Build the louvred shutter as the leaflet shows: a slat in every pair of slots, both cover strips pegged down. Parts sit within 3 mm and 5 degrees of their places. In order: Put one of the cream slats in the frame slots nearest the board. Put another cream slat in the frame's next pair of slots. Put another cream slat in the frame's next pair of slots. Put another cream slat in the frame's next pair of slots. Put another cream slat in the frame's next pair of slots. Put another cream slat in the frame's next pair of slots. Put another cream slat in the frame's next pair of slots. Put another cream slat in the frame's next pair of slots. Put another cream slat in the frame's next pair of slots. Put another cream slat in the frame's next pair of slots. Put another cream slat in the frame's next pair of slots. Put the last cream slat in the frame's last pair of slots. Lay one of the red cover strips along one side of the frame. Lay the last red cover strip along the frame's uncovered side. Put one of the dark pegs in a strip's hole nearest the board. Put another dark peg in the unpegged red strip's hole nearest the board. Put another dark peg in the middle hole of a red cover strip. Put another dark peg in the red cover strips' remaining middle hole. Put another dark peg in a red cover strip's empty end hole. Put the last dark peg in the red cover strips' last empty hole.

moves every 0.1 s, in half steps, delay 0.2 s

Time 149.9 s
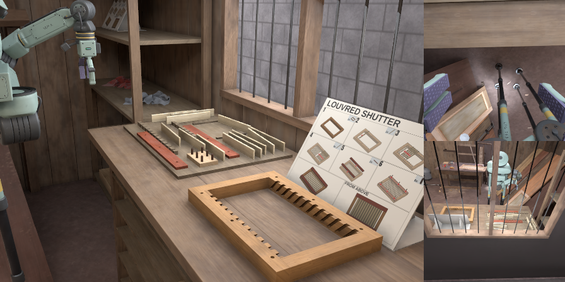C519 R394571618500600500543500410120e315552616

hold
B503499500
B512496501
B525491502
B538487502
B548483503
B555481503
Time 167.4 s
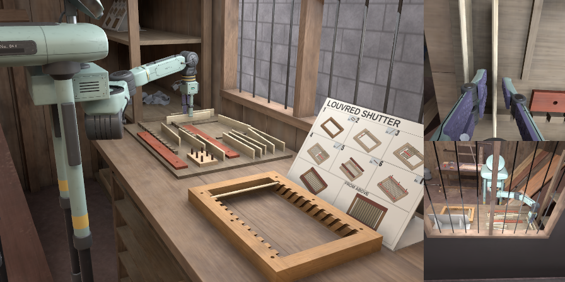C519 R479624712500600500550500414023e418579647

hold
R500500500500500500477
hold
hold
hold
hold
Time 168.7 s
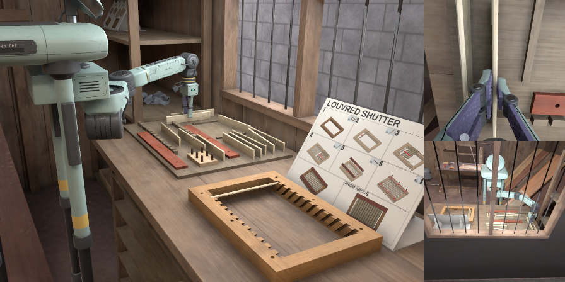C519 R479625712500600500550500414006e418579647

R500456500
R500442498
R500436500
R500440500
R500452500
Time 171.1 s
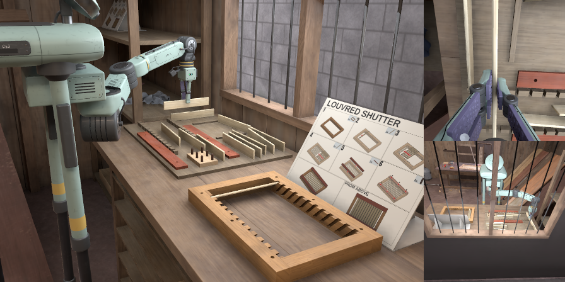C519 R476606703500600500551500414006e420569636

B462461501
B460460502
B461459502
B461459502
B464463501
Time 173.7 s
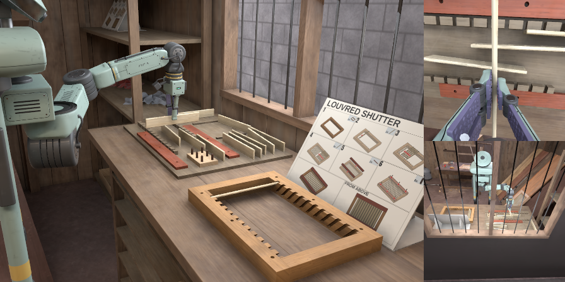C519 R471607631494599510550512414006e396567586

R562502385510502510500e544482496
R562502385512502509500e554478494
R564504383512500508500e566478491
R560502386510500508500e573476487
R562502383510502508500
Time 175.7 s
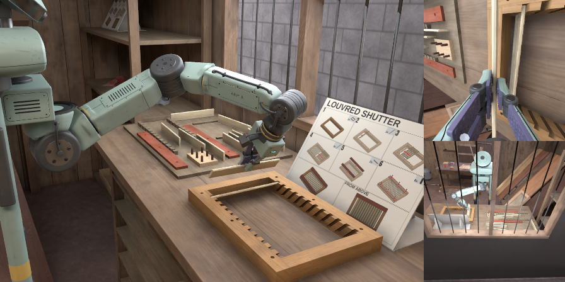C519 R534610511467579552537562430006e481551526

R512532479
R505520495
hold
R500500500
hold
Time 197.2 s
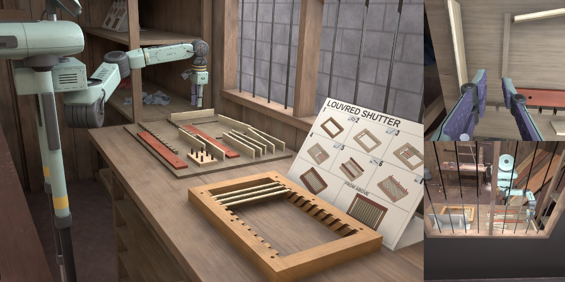C519 R487610713497600504547505412023e408564672

R485524551497500497500
R492526527500500498500
R498516509
R500506502
hold
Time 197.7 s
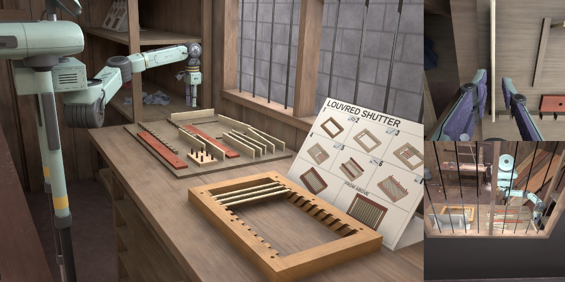C519 R482615725500600500547500412023e410569673

hold
hold
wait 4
R502510500
R502522502
R501534504
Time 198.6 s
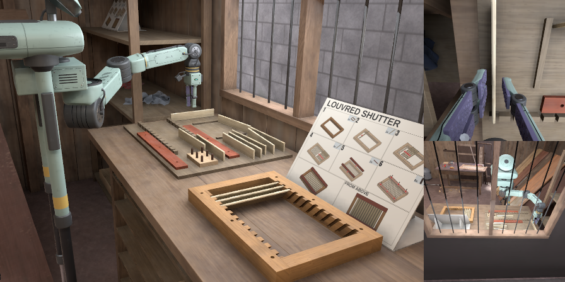C519 R483615725500600500547501412023e410569673

R501542504
R500538502
R500528500
R500514500
hold
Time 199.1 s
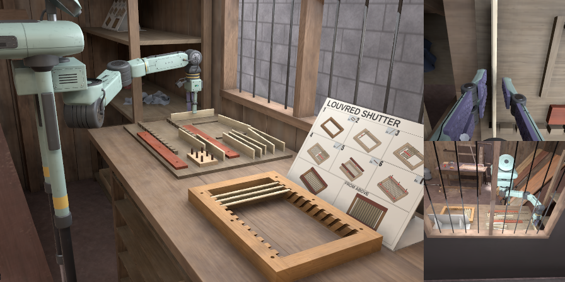C519 R483624725500600500547500412023e409574674

hold
R500500500500500500477
hold
hold
hold
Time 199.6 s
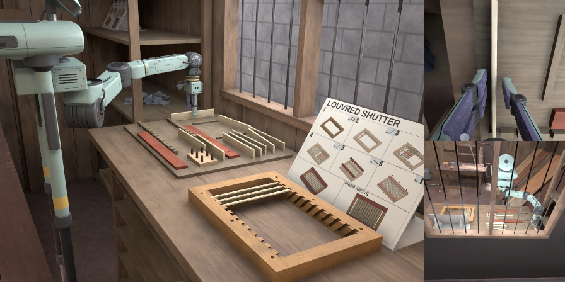C519 R483625725500600500547501412019e409574674

hold
hold
hold
hold
R500488500
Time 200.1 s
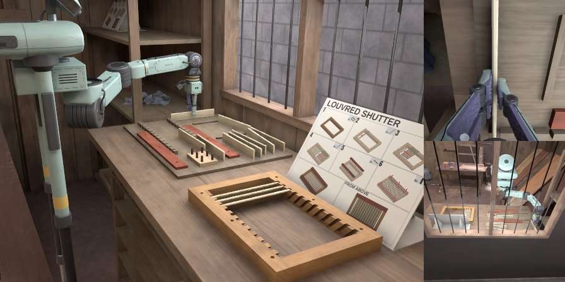C519 R483625725500600500547501412006e409574674

R500476500e503482495
R500458500e509474494
R500444500e510472491
R500438500e514472491
R500438500e516472490
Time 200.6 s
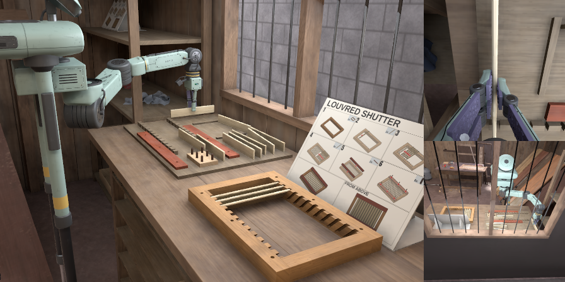C519 R483618725500600500547500412006e410570673

R500450500e512478491
R500466500e509484494
R500486500
hold
R500500500
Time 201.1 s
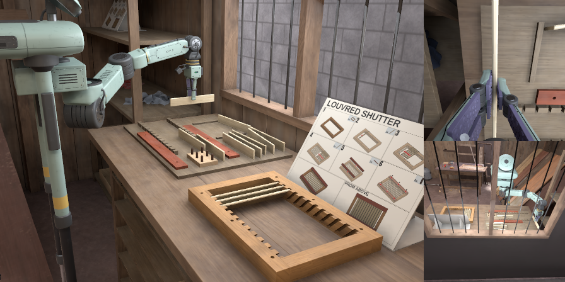C519 R483607725500600500547500412006e413565671

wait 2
B499498500
B498494500
B496489500
B495485500
B493481500
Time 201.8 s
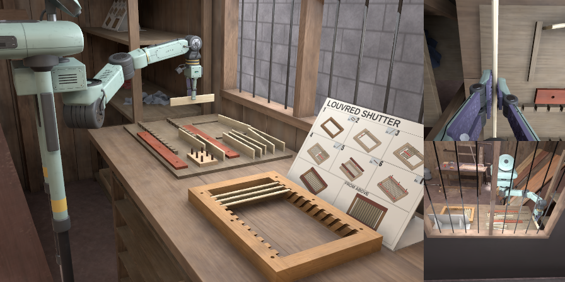C519 R483607723500600500547500412006e413565669

B492477500
B491473500
B490470501
B489467501
B487463500
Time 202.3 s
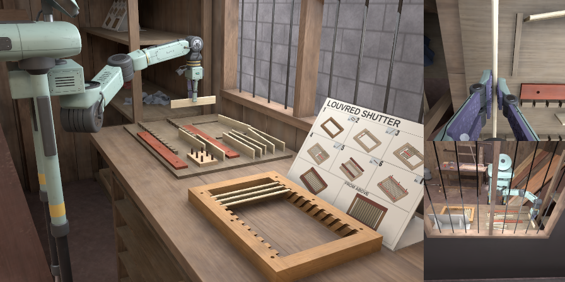C519 R485607710500600500547501412006e415565656

B486460500
R502498498500500500500 B486459500
B485457501
B485457500
B484454500
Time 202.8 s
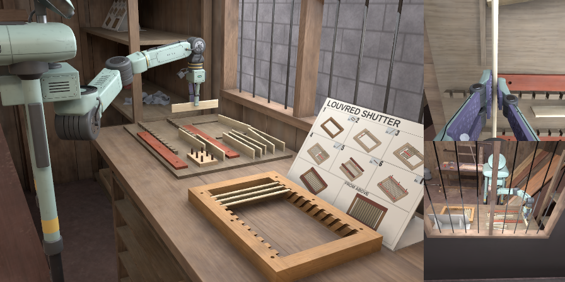C519 R488607689500600500547500412006e418565635

B484454500
B484454501
B484454501
B485456501
B484455500
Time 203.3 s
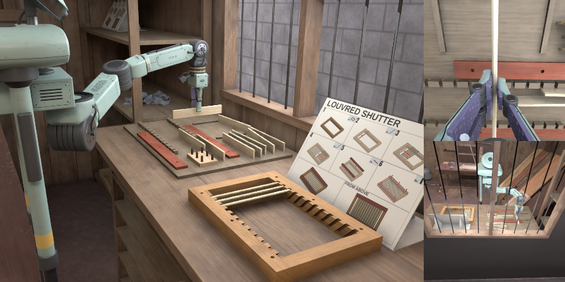C519 R491607664500600500547500412006e422565610

B485458500
B486459500
B487461501
B488464500
B488467500
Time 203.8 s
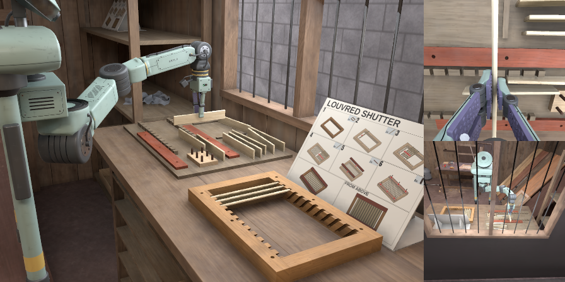C519 R495607642500600500547500412006e425565587

B490471500
B491474501
B492478500
B494482500
B495487500
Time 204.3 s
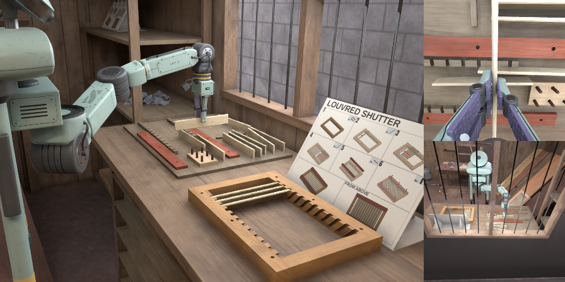C519 R497607626500600500547500412006e427565572

B497491500
B498495500
hold
hold
hold
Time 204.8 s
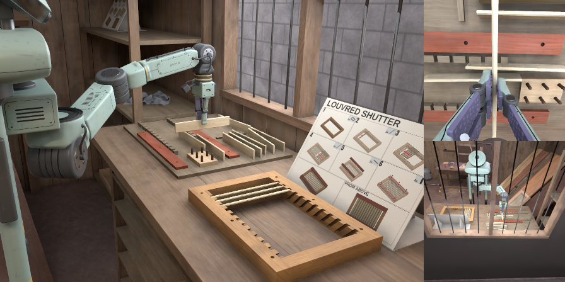C519 R497607621500600500547500412006e428565567

R505500487502500502500
R510500471
R518500451507500505500
R524502433510500506500
R534502408512500508500e488478494
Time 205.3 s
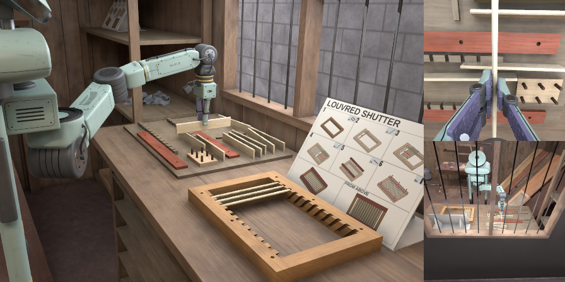C519 R499607616498600503548503412006e425564567

R541502392512500508500e500472490
R545502381512500509500e513470487
R544502379512500509500e525472484
R543502382514500509500e541474482
R544504379514500509500e552476478
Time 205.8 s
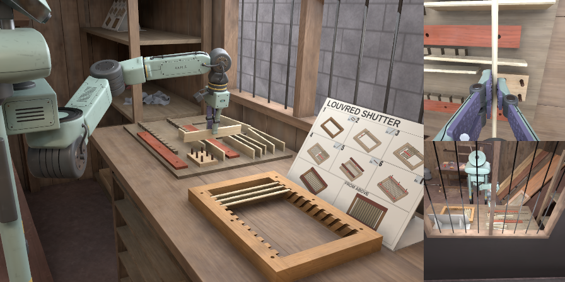C519 R510607589491598516547518413006e426557565

R544502379515500511500e564476473
R544502379513500511500e573478469
R544502379514500509500e580482463
R544502379514500509500e584486456
R544502379514500509500e591490449
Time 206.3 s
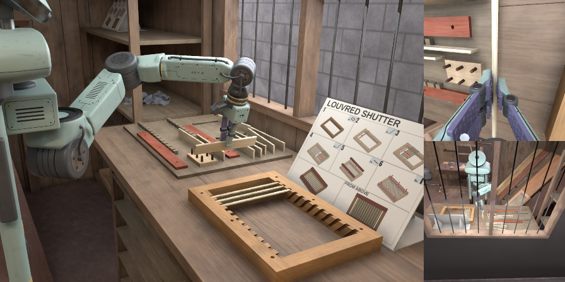C519 R521608558482594529544534417006e443551557

R544502379514500509500e595494441
R544502379514502509500e596498433
R546502379514502509500e598504424
R546502379516500509500e597508414
R543504382516500509500e592512407
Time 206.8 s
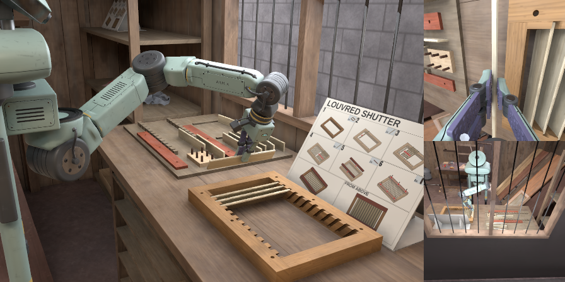C519 R532609526475587542540549422006e467550541

R543506382514502509500e585508395
R540510388514502509500e570498384
R536516404512500508500e557500389
R528524424509500504500e542508413
R518530453504500501500e527514449
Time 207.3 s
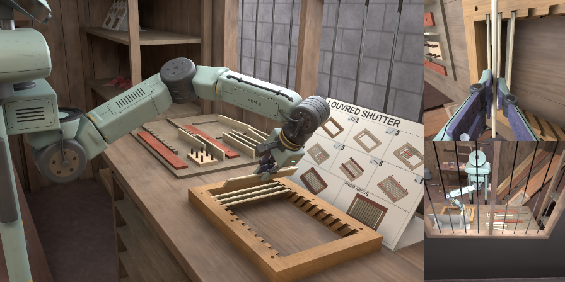C519 R543611497467578553536562430006e488552513

R509530477502502500500e515512476
R503520495e509510494
R500508498500500500500
R500500500
hold
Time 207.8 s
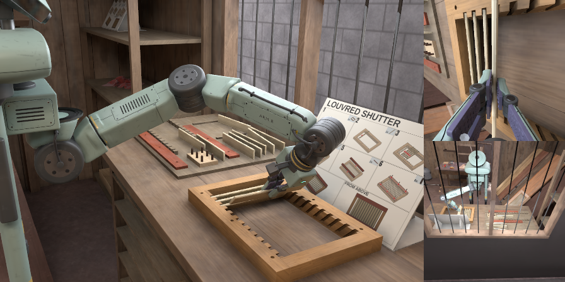C519 R546617490467577555535564432006e492554506

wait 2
R497502495
R494504491
R493510495
R493514506498498502500
R494516512
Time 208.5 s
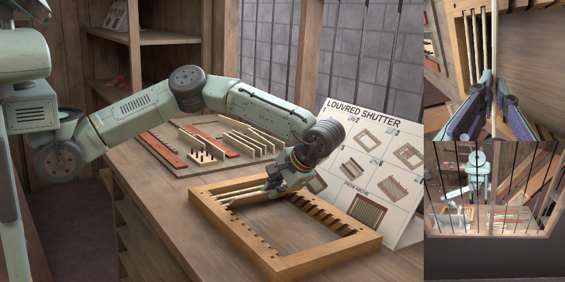C519 R545617489467577555535564432006e492555506

R497514513
R498510511
R500510510
R498512509501502496500
R492516510503504493500
